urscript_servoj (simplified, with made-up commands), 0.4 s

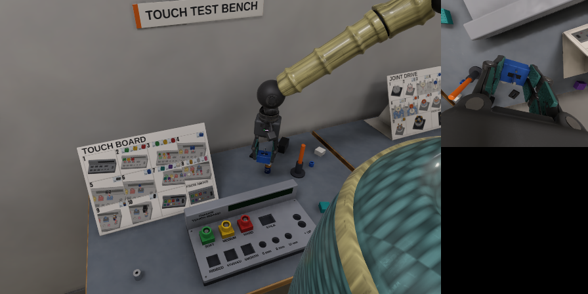R joints 127 39 33 116 -75 -51 102, 659 -230 175, 1 0 -100, 70 72 1, 47. Torso joints 742. Base. Camera 48 269 799, 70 -37 -61, -48 -88 -1
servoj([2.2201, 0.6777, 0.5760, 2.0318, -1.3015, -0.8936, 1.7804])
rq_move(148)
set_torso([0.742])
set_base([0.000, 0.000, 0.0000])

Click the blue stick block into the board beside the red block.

servoj([2.2754, 0.6902, 0.5834, 2.2397, -1.4014, -0.8947, 1.6932])
rq_move(170)
set_base([0.000, 0.000, -0.0001])
